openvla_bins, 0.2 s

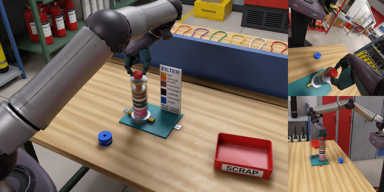R -22 -81 1048, 4 81 58, -99 10 -7, 13, tips 15 27 124, 16 66 125, 6 45 63, -10 42 56, -22 42 51. Base. Camera 762, -5 -81 -59

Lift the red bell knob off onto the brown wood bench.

134 123 118 128 137 135 1 128 128 128 128 128 128 128 128 128 128 128 128 128 128 128 128 128 128
